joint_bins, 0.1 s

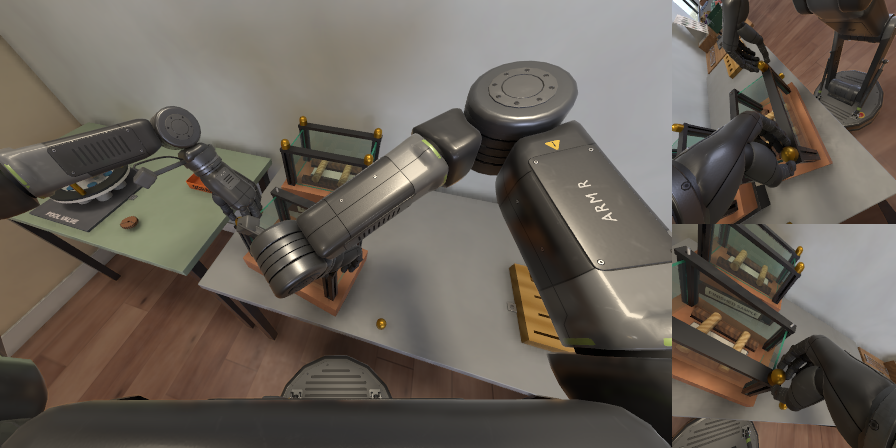R joints 102 0 -106 122 76 -104 154, 304 12 217, 0 0 -100, 83 -55 0, 20, tips 15 28 124, 21 67 126, 3 58 124, -13 56 121, -28 59 109. L joints 94 53 -98 94 118 -76 -75, 427 234 219, 6 16 -99, 36 92 17, 22, tips 15 -28 124, 21 -66 126, 3 -64 125, -12 -58 122, -28 -60 110. Torso joints 369. Base. Head 0 51. Camera 70 2 655, 62 0 -79, 0 -100 0

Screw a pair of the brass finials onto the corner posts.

132 139 123 142 106 147 95 68 128 126 128 128 130 128 128 129 128 128 130 128 128 130 128 136 136 118 140 118 148 172 73 128 131 128 128 125 128 128 126 128 128 126 128 128 126 128 128 128 128 128 128 128
